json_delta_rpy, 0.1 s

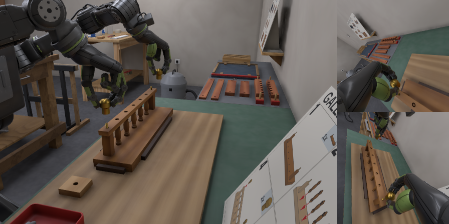R 529 -161 1039, 0 0 -100, 77 64 0, 20, tips 15 28 124, 24 63 125, 6 63 125, -10 43 56, -22 42 51. L 594 166 1043, 2 0 -100, -70 -71 -1, 19, tips 15 -31 124, 24 -65 125, 6 -65 125, -10 -43 56, -22 -42 51. Base. Camera 763 -738 1243, -14 92 -36, 99 15 0

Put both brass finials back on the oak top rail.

{"right": {"position": {"x": 0.3, "y": -0.1, "z": 0.3}, "rotation": {"roll": 0.0, "pitch": -0.2, "yaw": -0.1}, "grip": 0.04, "thumb": {"thumb_x": 0.1, "thumb_y": 2.4, "thumb_z": -1.0}, "index": {"index_x": 0.0, "index_y": -1.0, "index_z": -0.1}, "middle": {"middle_x": 0.0, "middle_y": -1.1, "middle_z": -0.5}}, "left": {"position": {"x": -8.4, "y": 3.2, "z": -0.1}, "rotation": {"roll": -0.1, "pitch": -0.1, "yaw": 2.3}, "grip": 0.04}}
